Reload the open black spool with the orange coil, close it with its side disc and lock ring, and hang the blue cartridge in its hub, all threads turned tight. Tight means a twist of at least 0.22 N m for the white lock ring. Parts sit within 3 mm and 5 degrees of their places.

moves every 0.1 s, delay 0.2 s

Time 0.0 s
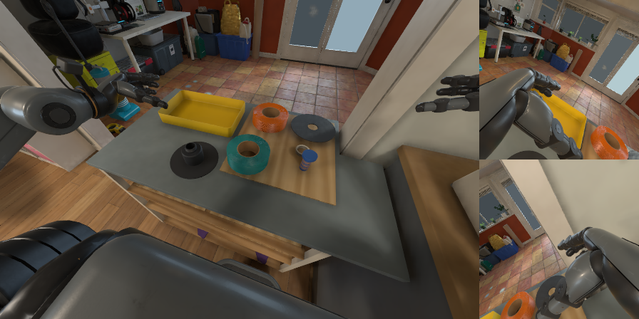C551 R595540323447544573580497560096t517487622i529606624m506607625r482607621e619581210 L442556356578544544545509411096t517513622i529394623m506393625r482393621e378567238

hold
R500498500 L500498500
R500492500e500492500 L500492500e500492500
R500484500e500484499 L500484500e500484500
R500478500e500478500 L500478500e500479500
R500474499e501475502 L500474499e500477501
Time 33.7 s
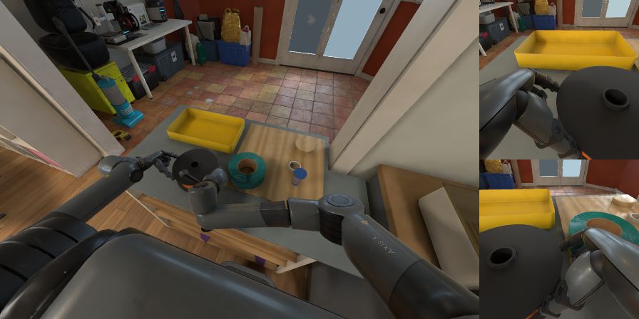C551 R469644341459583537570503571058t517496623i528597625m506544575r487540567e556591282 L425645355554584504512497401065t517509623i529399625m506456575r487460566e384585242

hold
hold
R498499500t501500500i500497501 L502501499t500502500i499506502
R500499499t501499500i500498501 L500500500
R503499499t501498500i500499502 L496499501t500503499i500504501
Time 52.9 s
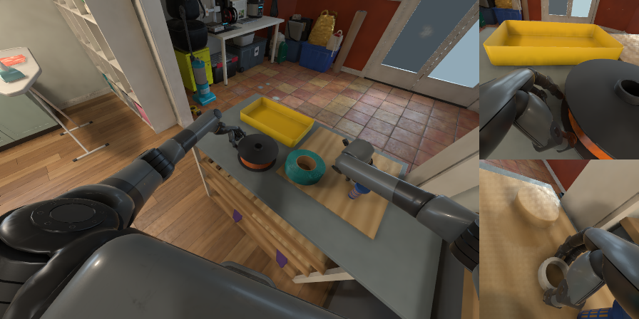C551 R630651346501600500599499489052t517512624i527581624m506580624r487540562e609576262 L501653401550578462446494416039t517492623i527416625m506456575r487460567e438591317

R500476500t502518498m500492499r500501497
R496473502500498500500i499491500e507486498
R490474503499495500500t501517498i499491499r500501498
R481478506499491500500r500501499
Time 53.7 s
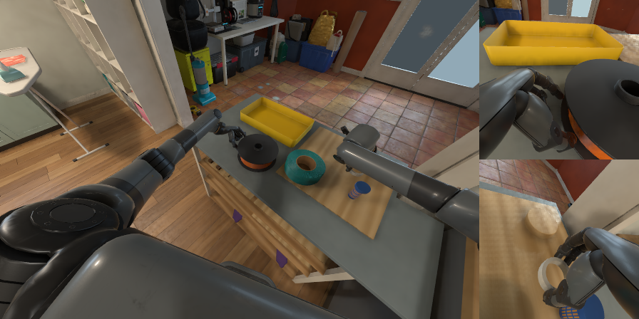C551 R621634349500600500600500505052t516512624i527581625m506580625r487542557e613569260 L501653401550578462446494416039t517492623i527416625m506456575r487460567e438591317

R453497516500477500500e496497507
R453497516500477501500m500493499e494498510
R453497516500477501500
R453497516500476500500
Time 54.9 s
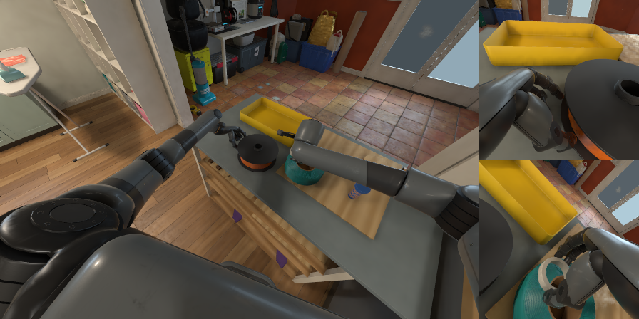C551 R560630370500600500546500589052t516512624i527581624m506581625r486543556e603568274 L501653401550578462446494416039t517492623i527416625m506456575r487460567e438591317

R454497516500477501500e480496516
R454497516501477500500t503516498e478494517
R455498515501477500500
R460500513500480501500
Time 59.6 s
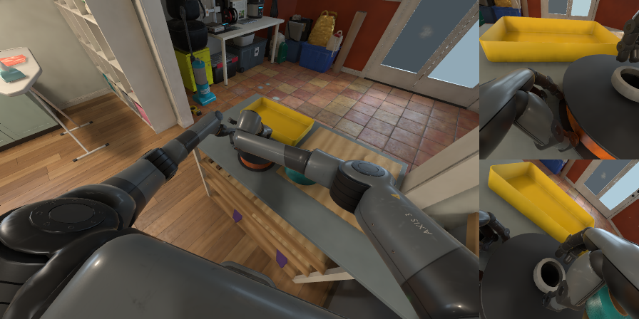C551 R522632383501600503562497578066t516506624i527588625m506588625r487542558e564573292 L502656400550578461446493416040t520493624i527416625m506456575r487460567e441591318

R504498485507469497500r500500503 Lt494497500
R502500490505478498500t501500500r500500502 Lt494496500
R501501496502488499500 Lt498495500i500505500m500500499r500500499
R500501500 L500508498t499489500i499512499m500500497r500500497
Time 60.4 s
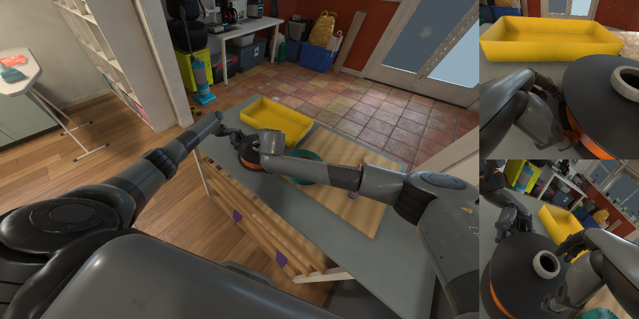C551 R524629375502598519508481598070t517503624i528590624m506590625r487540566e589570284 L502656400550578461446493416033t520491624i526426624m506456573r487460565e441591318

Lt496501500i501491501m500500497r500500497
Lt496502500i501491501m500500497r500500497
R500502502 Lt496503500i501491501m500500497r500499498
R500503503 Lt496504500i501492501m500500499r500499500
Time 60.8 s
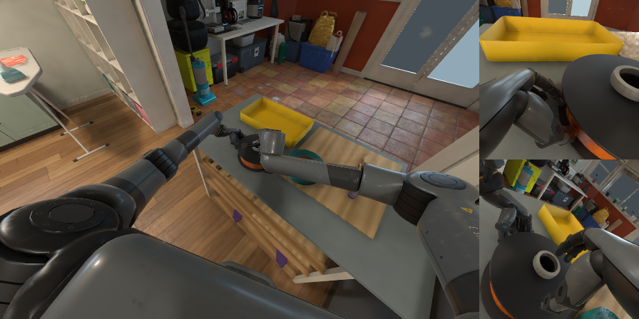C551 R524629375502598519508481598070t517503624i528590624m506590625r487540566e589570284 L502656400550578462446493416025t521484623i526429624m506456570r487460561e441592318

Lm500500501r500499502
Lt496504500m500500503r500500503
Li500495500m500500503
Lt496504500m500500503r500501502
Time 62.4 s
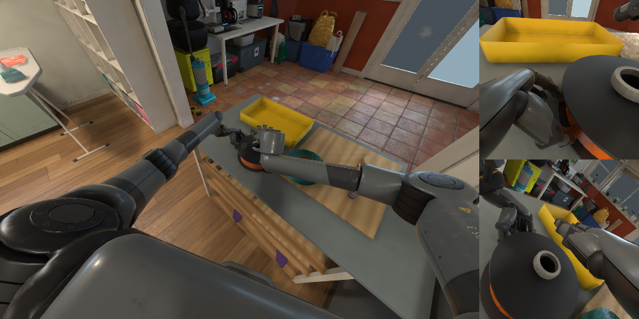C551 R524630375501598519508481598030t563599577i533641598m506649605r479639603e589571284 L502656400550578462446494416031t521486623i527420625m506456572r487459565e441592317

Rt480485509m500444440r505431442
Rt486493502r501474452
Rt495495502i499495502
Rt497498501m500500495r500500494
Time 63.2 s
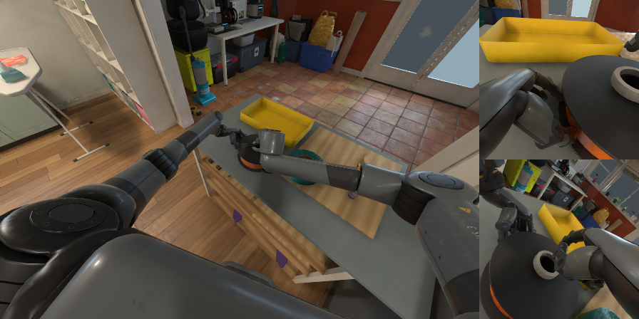C551 R524630375502598519508481598000t536578595i530610620m506540565r487537561e589571284 L502656400550578462446494416032t521486623i527419625m506456572r487459565e440592317

R500514500 L497495500t499502500i500498500m500500503r500501502
R500512499 Lt500502500
R501510499e498502500 L501501498
R504507500i500498501 L502503499r500500501
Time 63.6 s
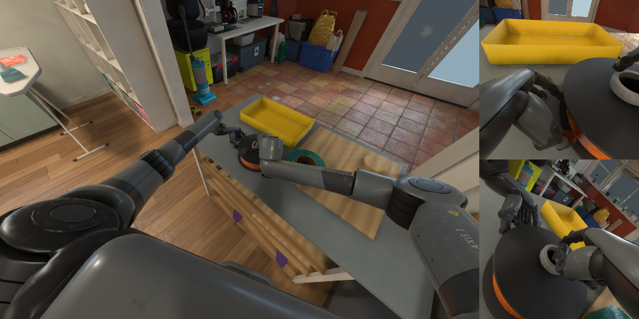C551 R524637375502598520508480598000t535577595i530610620m506540564r487538559e587575283 L501654400550578462446493416036t517490623i527417625m506456573r487459565e438592316

R510505498i500498501 L502505500
R518505490 L501506501
R522505481 L500506501
R514504475i500497502 L501504500
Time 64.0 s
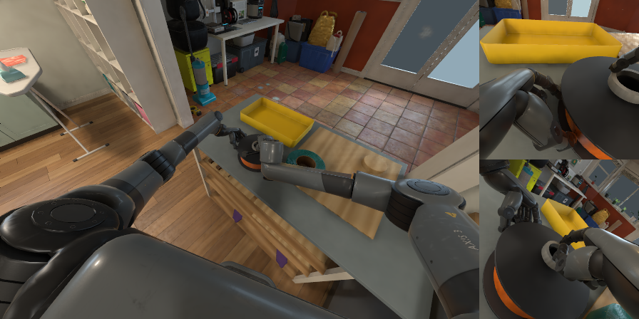C551 R525639375501598521508479597000t535577595i530613619m506540564r487538559e588575282 L502655400550578462446494416039t517491623i527416625m506456575r487460567e439592316

R501503473e512500491 L502504499t499499500
R488503477i499494503e502501498 L502506499
R480503484i499492504e494504503 L502507499
R474503493i499491504e486505508
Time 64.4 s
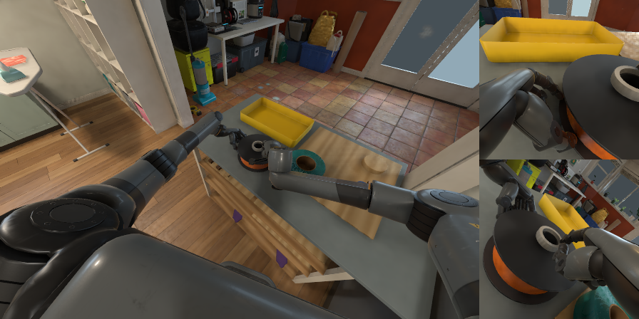C551 R530639366501598521508479597000t535577595i530616618m506540564r487538559e596576277 L501656400550578462446494416040t517493623i527416625m506456575r487460567e440592317

R473503503i499491504e480504512 L502507498t499497500
R476504513e477502514
R482504520e477501514 L501507498
R491505524i499492503e482499511 Lt499497501
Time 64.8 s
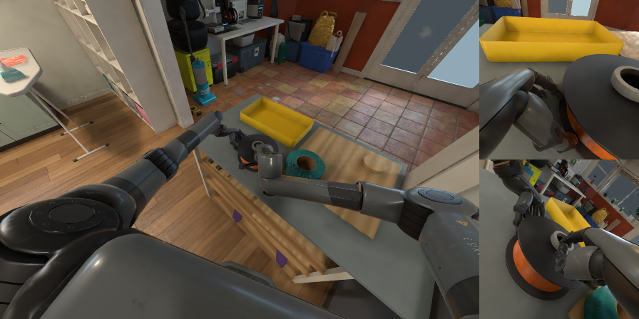C551 R521639363502598521509478597000t535577595i530613620m506540564r487538559e591578280 L501656401549578462446493416040t517493623i527416625m506456575r487460567e441591318

R501505526e487497508 Lt498497501
R511505523e495496504 Lt498497501
R520506517i499494502e503496501
R526507509i499494501
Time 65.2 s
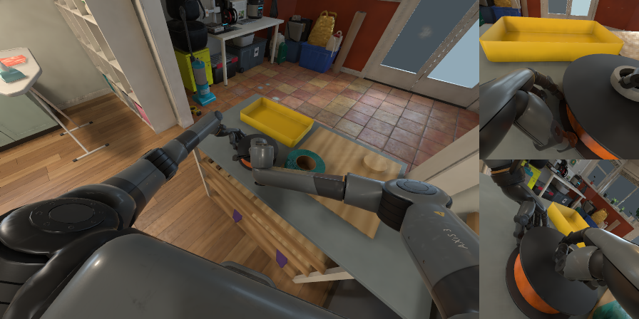C551 R517639373502598522509478597000t535577595i530610621m506540564r487538559e584577284 L501656401549578462446493416039t518492624i527416625m506456575r487460567e441591318

R528507499
R526507489 L502507499
R521506480i499494502 L503507499
R511506475e518499488 Lt497497499
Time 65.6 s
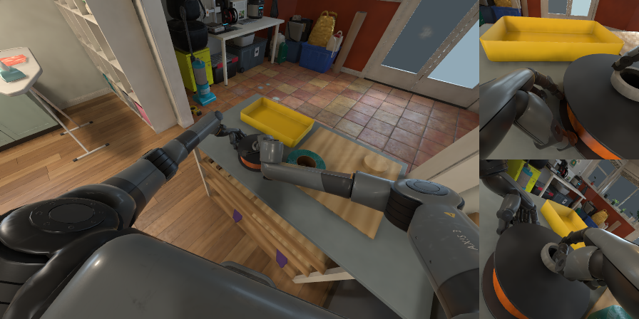C551 R526639376501598522508478597000t535577595i529610621m506540564r487538559e589576282 L501656400550578461446493416039t518492624i527416625m506456575r487460567e441591318

R500505474e511499492 L503506498
R489505477e502502497
R481505483i499492503e494505502
R475505492e486506508 Lt498495500
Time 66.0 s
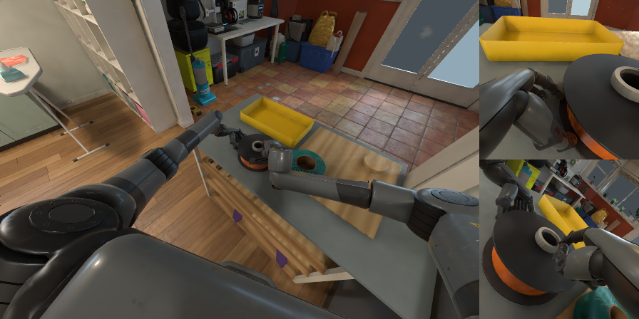C551 R530639367501598522508478597000t535577595i530611620m506540564r487538559e596576277 L501656400549578461446493416040t517493623i527416625m506456575r487460567e441591318

R474505501e480505512
R476505511e477502514 L501507499
R481505519i499492503
R490505525 Lt499494500
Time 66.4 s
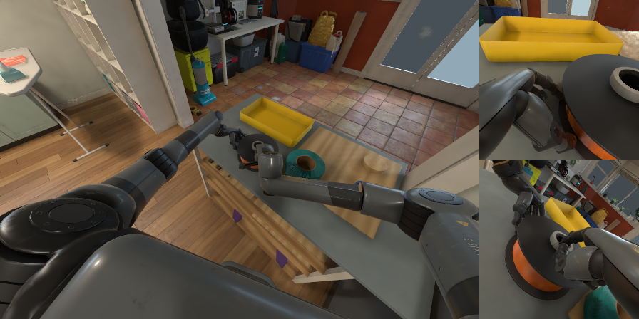C551 R521639363502598522509478597000t535577595i530610620m506540564r487538559e591578279 L501656400549578461446493416040t516493623i527416625m506456575r487460567e441591318

R500506526
R511507523
R518507518 Li500500501
R516507509i500496501 Lt499495501
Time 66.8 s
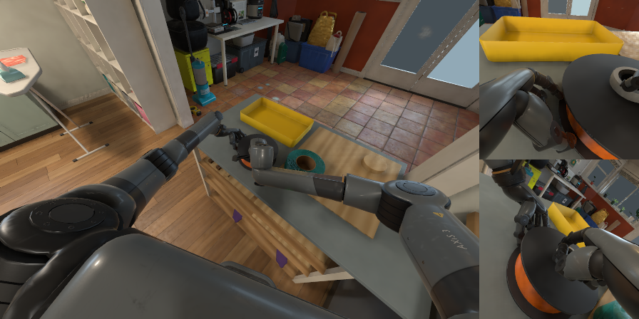C551 R517639373502598522509478597000t535577595i529608622m506540564r487538559e584578284 L501656401549578462446493416039t516492623i527416625m506456575r487460567e441592318

R511507501i500497501
Re503497500 Lt499494500
L503507499
R504506500i500495501 Li500500499
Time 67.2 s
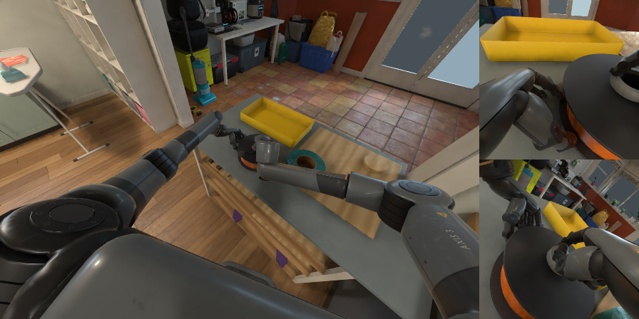C551 R521639376501598522508478597000t535577595i529609621m506540564r487538559e585577283 L501656400550578462446493416039t517492624i527416626m506456575r487460567e441592318

hold
R504506501
R506506502497501499500 L504506499
R512506501496502499500i499493503
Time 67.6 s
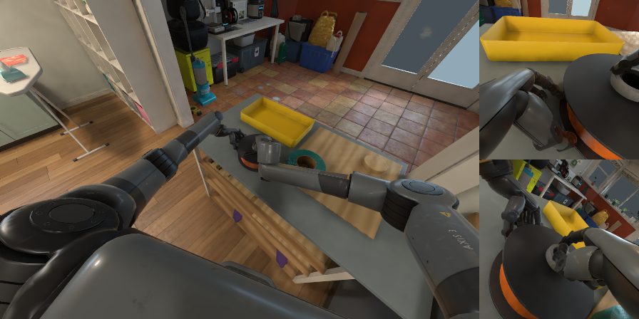C551 R522639376501598522508478597000t535577595i530611620m506540564r487538559e586576283 L501656400550578462446493416039t517491623i527416625m506456575r487460567e441592318

R521506494
R526507486
R520506479e521497487 L503506499
R508506474e516498489 Lt499493500
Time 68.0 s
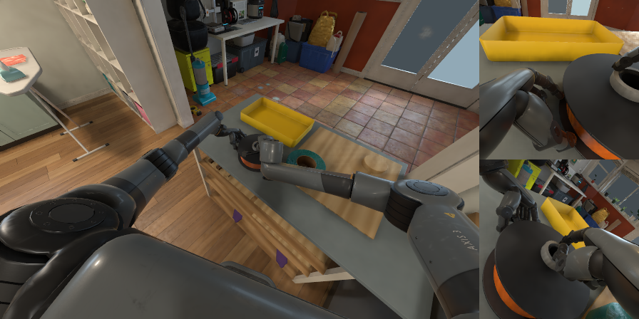C551 R526639375502598520509479597000t535577595i530612619m506540564r487538559e589576282 L502656400550578461446493416039t517492623i527416625m506456575r487460567e441592318

R495506475i499491503e507501494
R484506480497500500500i499491503 L502507499t500493500
R477506488i499490504
R474506496 L502506500
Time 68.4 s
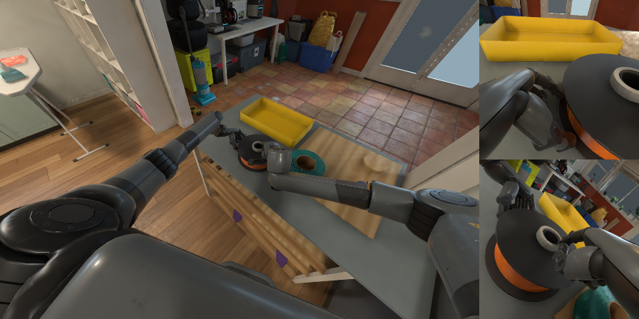C551 R529640365502598521509479597000t535577595i530612620m506540564r487538559e595576277 L501656400549578461446493416039t516491623i527416625m506456575r487460567e441592318

R475506506
R478507515
R486507522e478498514
R495507525e483495512
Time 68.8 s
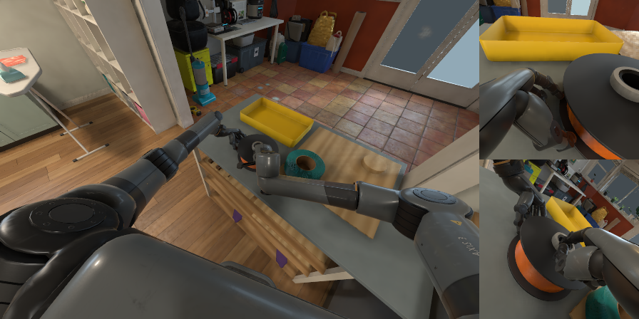C551 R520640364502598521510479597000t535577595i530611621m506540564r487538559e590579280 L501656400549578461446493416038t517491623i527416625m506456575r487460567e441591318

R506507525i499492502
R515508521
R524508514i499494502
R529509506i500495501 Lt500494500
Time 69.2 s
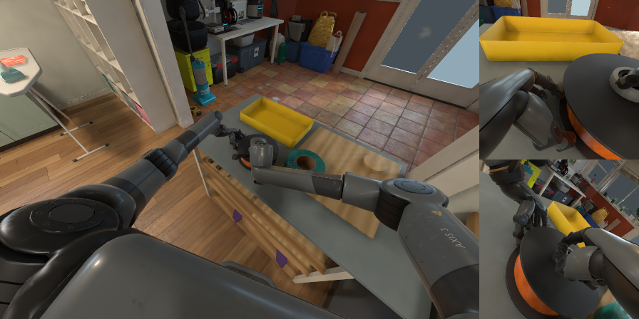C551 R517639374502598521510479597000t535577595i529608622m506540564r487538559e583577285 L501656400549578461446493416038t517490623i527416625m506456575r487460567e441592318

R529508495
R525508485i499494502e521496489 L504506500t499494500
R517507478
R507507474
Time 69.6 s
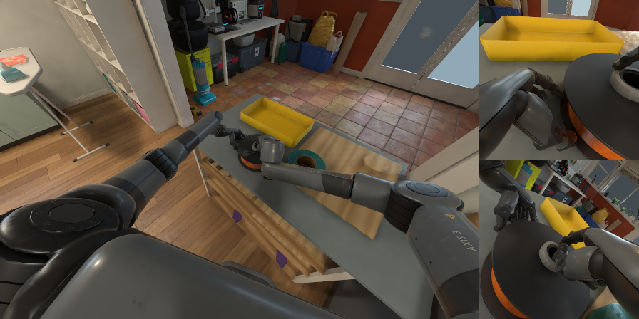C551 R527639376502598521509479597000t535577595i530610620m506540564r487538559e589577282 L501656400550578461446493416038t518490623i527416625m506456575r487460567e441592318

R495506474
R485506477i499489504 Lt498496500
R477505485i499488504 L501504499
R474503495e485502510 L499504499t498497500
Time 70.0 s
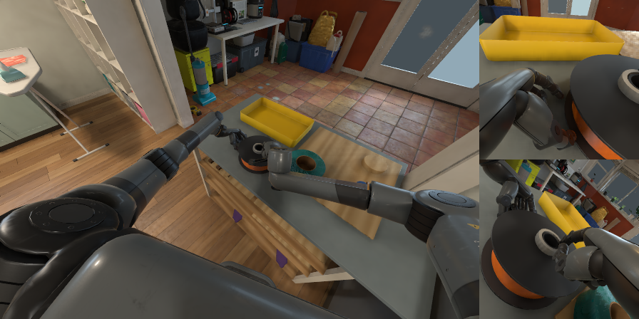C551 R530640366502598521509479597000t535577595i530614619m506540564r487538559e595577277 L502657400550578461446493416036t518489623i527416625m506456575r487460567e441591317

R479500503i499491503e485498512
R486494505 Lt498499500
R496491502 L501504499
R501490499i500496501
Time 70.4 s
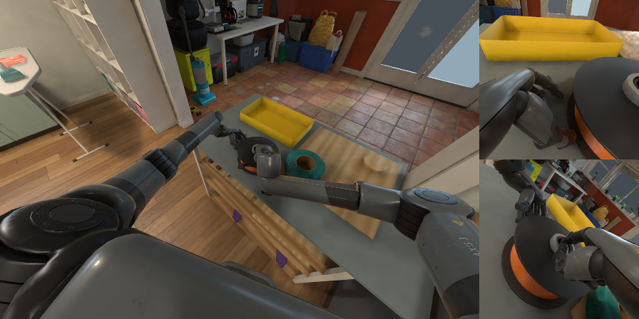C551 R521641363502598519510481598000t535577595i529605622m506540564r487538559e591578279 L501656400550578462446493416036t518488624i527416625m506456575r487460567e440592317

R503490500499499500500i500498500 Lt497500499
R502491504498498500500i501507498
R501491513497495500500i501510497 Lt496501499
R502492522495492499500 Lt496501500
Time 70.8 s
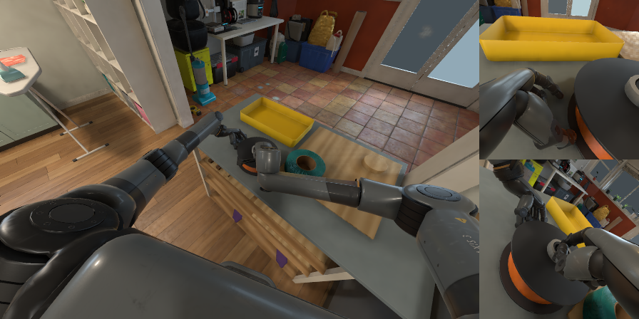C551 R521637363502598518509482598000t535577595i528600624m506540564r487538559e591576280 L502656400550578462446493416036t518488624i527416625m506456575r487460567e441592317

R501493528493490499500 Lt496501500
R501495532491488500500e486480515 Lt496502500
R501496533491487500500e481480517 Lt496502500
R502497532492488500500e479483515
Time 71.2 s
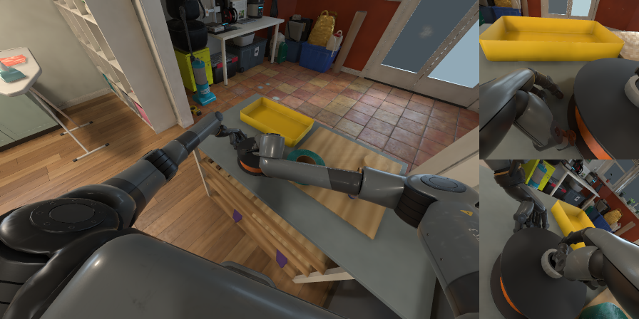C551 R521633371502599511498489599000t535577595i529609621m506540564r487538559e589571283 L502656400550578462446493416036t518489623i527416625m506456575r487460567e440592317

R501498524494491500500
R500497516497495500500
R500498507499498500500 Lt496502500
hold
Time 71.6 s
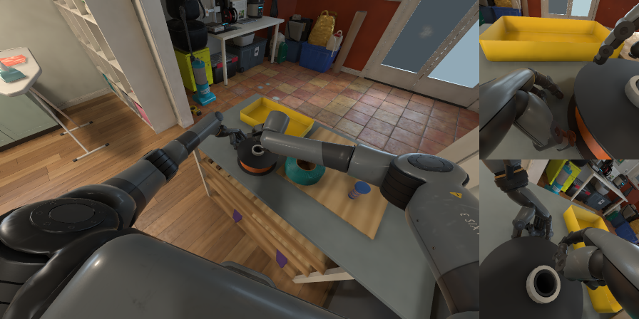C551 R521632383501600499481501598000t535577595i529610621m506540564r487538559e581564290 L502656400550578462446493416037t517490623i527416625m506456575r487460567e441592317

R501501501
hold
Lt496503500
hold
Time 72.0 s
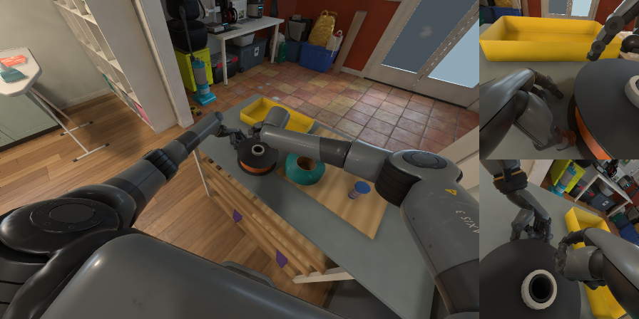C551 R521631385501600498480502598000t535577595i529610621m506540564r487538559e579563291 L502656400550578462446493416037t517489623i527416625m506456575r487460567e441592317

hold
R500500499 Lt495503500
Lt495504500
R500500499
hold
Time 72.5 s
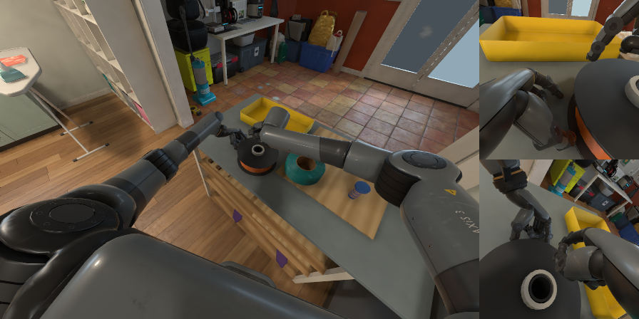C551 R521631385501600498480502598000t535577595i529610621m506540564r487538559e579563290 L502656400550578462446493416037t517490623i527416625m506456575r487460567e441592317

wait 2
Rt500498503m500500501 Lt496504500
Rt499484516i500499501m500497512r500500501
Rt493450531i500498502m500514543r500501503
Rt488428527i500497502m500548557r500501505 Lt496505500
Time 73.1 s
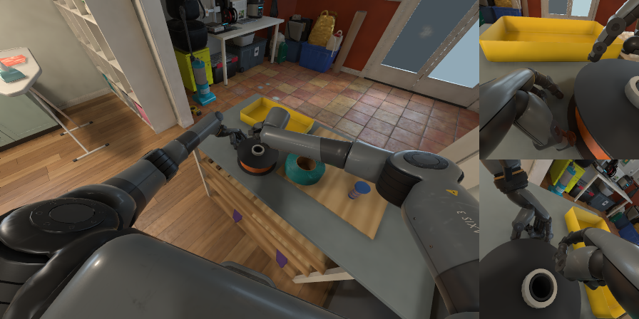C551 R521631384501600498480502598000t535577595i529610621m506540564r487538559e579563290 L502656400550578462446493416037t517490624i527416625m506456575r487460567e441592317

Rt486433514i500497502m500560546
Rt488456500m500555520r500501504
Rt492475496m500529503r500502503
Rm500514499
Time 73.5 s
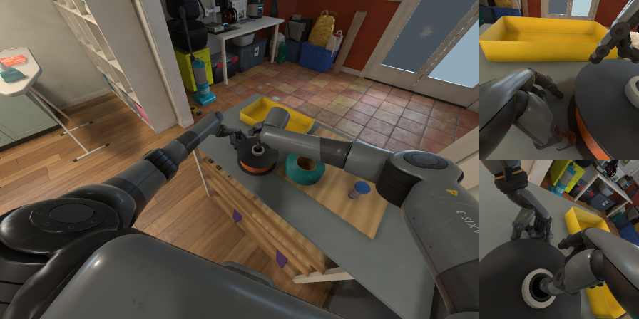C551 R521631384501600498480502598061t525514627i529607623m506576622r487538563e579563290 L502656400550578462446493416038t517490624i527416625m506456575r487460567e441592317

Rt498492498 Lt496505499
R499500500t499505501i500497501m500497500r500500501 L498504498
R499501498t500511501i499492501m500490500 L497499498
R499502495501500500500t500513501i499488501m500487500 L495493498
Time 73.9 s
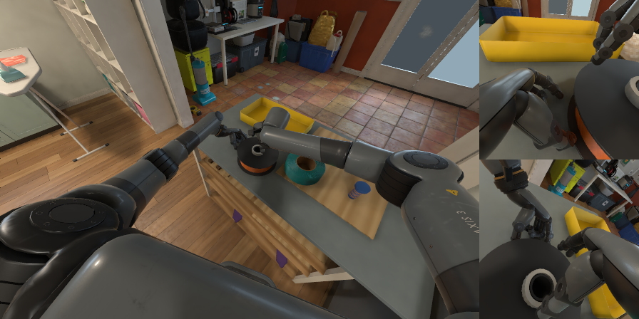C551 R521631384501600498480502598096t517489623i529605624m506606624r487540566e579563290 L502656400550578462446493416038t517491624i527416625m506456575r487460567e441592317

R499503491i499490500m500488500 L494491489t499501499
R498504488t500505500m500488500 L494492481t503497500
R499504489501500501500i500495499m500495500 L497497483
R499505492t499502498i499493499m500495500 L501500492t503497501
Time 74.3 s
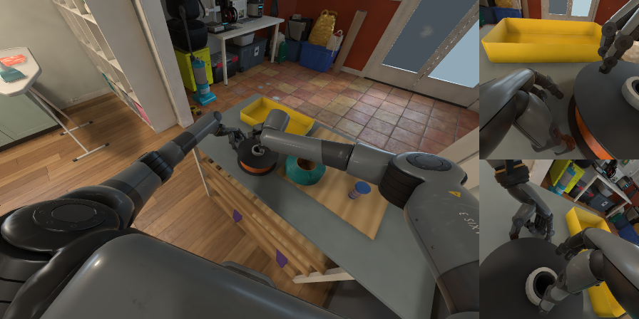C551 R521632382501600499480501598076t517501625i528592626m506593624r487540567e581564289 L500654398550578462446493416043t513495623i527416625m506456575r487460567e435594314

R501506496t500506499i500497499m500497500 L503504498
R501507499t500504500i500497500 L503505500
R500506500t500504500i500498500 L501505500
R499505499t500505500i500495500m500497500r500500499 L500504499
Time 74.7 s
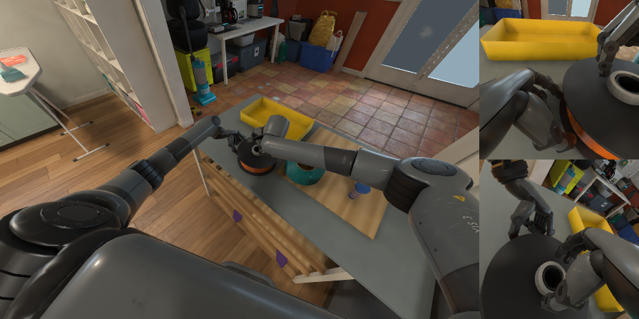C551 R521634379500600500480500598064t517505624i527585625m506586624r487540567e584566288 L500654394550578462446494416039t516492623i527416625m506456575r487460567e430596311

R499504499t500502500i500499500m500499500r500501500 L499504499
R499503500t500506500i500497500m500496500r500500499 L499504500
R500502500t501520497i499490499m500489498r500500498 L500503500
R500501500500501500500t502536492i499482498m500482496r500500497 L500504500
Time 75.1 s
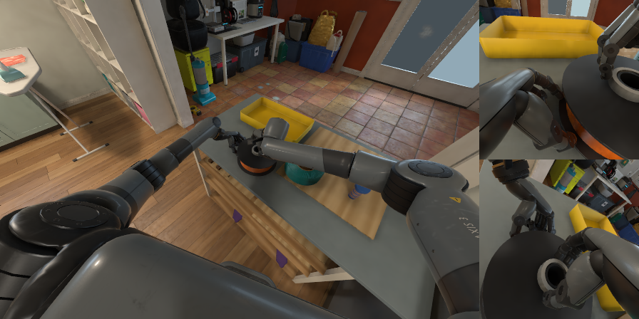C551 R521636379500600500480500598056t517510624i527583625m506583625r487540566e583567288 L500656394550578462446494416039t517492624i527416625m506456575r487460567e431597311

R500501501500508500500t504543488i498479497m500478494r500500497
R500500501500515500500r500500497e494502502
R501500501500518500500t506544486i498477495m500475493r500500497 Li500501501
R501501501500519499500r500500497
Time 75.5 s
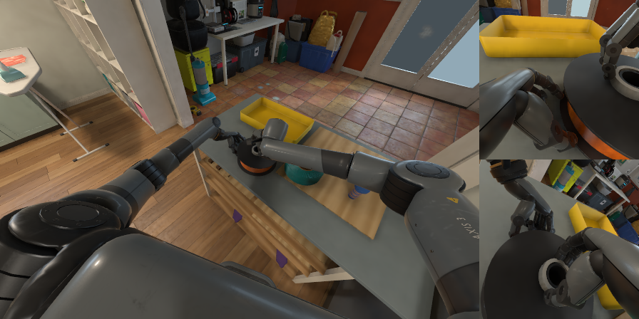C551 R520637379500600500484500599051t515513623i527580625m506582624r487540564e582568288 L500657394550578462446494416040t518492624i527415625m506456575r487460567e432596311

R501500500500519499500r500500497 Lt498499500
R502500500501518500500t508543487i498479496m500476494 L501503499i500502500
R502500500501512500500t509540489i498481497m500477494r500501497
Rt509537490i499482497m500479494
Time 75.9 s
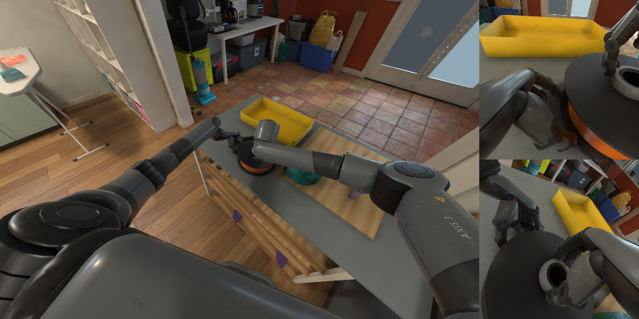C551 R521637379500600500511500599051t513513623i526579625m506582624r487540560e579570289 L500657394550578462446494416040t518492624i527415626m506456575r487460567e432596311

Rt508535491i499483497m500480495 Lt497498500
Rt508533492i499484497m500481495r500501499 Li500499500
R500501500500501500500t508532493i499485498m500482496 L500502499
R501501500500505500500t508531493r500501499 L498498499t497498499
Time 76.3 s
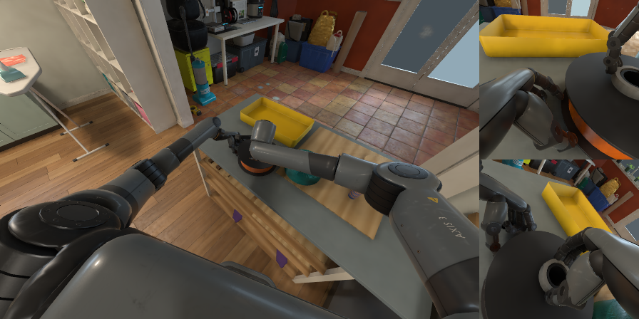C551 R521637379500600500521500598051t514513624i527579625m506582625r487541557e577571289 L500657394550578462446493416039t517492624i527417625m506456575r487460567e432596311

R501502500500508500500t508532493 L495493499
R501502500500510500500t507533492i499484497m500481495 L498491500t500499500
R501502499500510500500t508535492i498483497 L503493501t502501501
R501502499500507500500t508536491i498482497m500480495 L506497501
